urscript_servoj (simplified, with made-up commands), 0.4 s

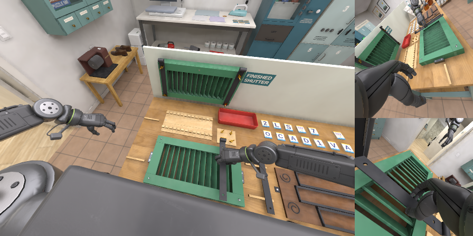R joints 78 64 -122 121 93 -26 -50, 320 -167 94, 0 1 -100, -2 100 1, 24, tips 13 22 104, 20 59 105, 5 59 105, -9 35 47, -18 35 43. L joints 80 110 -103 120 117 -48 -67, 304 394 212, 0 1 -100, -51 86 0, 53, tips 13 -6 104, 20 -72 105, 6 -72 105, -8 -34 55, -18 -33 50. Torso joints 829. Base. Camera 123 16 689, 56 13 -82, 22 -98 0
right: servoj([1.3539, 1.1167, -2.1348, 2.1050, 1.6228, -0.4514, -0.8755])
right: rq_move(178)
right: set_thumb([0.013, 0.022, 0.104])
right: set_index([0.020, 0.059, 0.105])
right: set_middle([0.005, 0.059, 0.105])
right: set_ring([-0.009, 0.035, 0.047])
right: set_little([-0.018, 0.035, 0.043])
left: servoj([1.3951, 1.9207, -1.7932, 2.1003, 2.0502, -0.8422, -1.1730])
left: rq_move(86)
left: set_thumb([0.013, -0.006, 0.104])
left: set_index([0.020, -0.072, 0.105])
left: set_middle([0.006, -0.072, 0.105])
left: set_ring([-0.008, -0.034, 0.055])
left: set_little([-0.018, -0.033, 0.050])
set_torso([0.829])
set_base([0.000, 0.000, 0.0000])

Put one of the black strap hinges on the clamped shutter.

right: servoj([1.2398, 0.7986, -2.0022, 2.1160, 1.0952, -0.4987, -0.1743])
right: rq_move(225)
right: set_thumb([0.015, 0.046, 0.096])
right: set_index([0.018, 0.047, 0.102])
right: set_middle([0.004, 0.046, 0.101])
right: set_little([-0.018, 0.035, 0.042])
left: servoj([1.3957, 1.9228, -1.7927, 2.1012, 2.0516, -0.8437, -1.1742])
left: set_little([-0.017, -0.033, 0.049])
set_base([0.000, 0.000, 0.0004])
